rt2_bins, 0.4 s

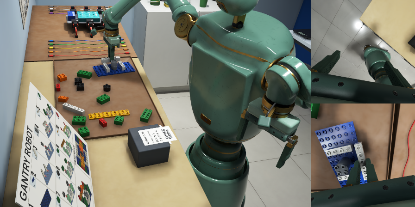R 272 -587 867, 1 1 -100, -17 -99 -1, 15. L 360 355 1058, 0 0 -100, 9 -100 0, 110. Base. Camera 943 635 1563, -52 -64 -57, -81 58 9

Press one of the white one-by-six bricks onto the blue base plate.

0 128 131 126 126 129 126 255 128 128 128 128 128 128 0 128 128 128
